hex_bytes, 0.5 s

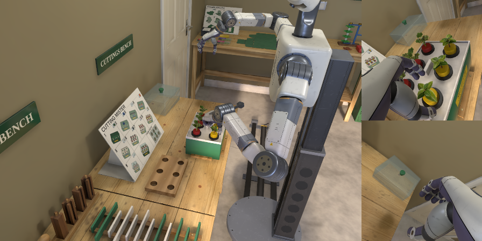R 173 590 1677, 0 100 0, -97 0 26, 65, tips 15 7 125, 21 87 125, 4 87 125, -12 88 122, -27 88 109. L 188 809 1193, 13 97 21, 50 12 -86, 65, tips 15 -7 125, 24 -87 126, 6 -87 125, -10 -41 66, -21 -39 59. Base. Camera 1771, 1 54 84, 100 -2 0

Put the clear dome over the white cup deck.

80080080080080080052580080080080080080080080080080080080080080080086D7C9614800800800515800800800800800800800800800800800800800800800800800800
